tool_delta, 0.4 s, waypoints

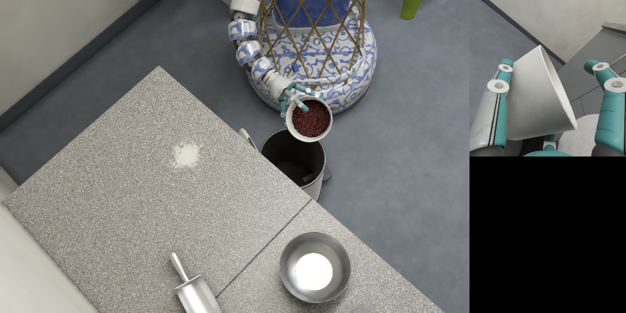R 119 1725 898, 71 18 -68, -67 -13 -73, 138, tips 0 -68 153, 60 35 147, -79 52 140. Camera 2299, -6 92 39, 100 7 0

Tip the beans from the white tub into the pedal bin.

R435465498503497524485t500521503i500500500m519481510
